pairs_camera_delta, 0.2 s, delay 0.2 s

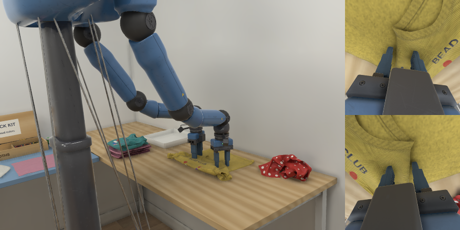R 235 232 1518, 4 98 20, 97 -9 23, 41. L 129 207 1670, 6 98 18, -59 18 -79, 42. Base. Camera 1368, -7 -98 -20

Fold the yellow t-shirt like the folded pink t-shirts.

R: position x=-4 y=+0 z=-1 rotation rx=+0.0 ry=+0.0 rz=-0.1 grip=-8 | L: position x=-1 y=+1 z=-3 grip=-10 | base forward=+0 left=+0 turn_left=+0.0
